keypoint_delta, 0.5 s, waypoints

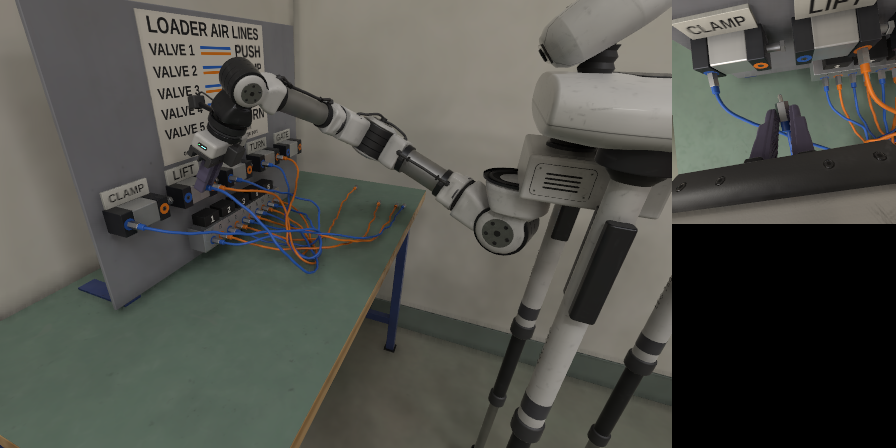R -261 244 674, -47 87 15, 30 0 95, 14. Base. Camera 503, 1 44 90, 100 -2 0

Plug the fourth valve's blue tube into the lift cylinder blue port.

R473546542507501524502501496 B500500500
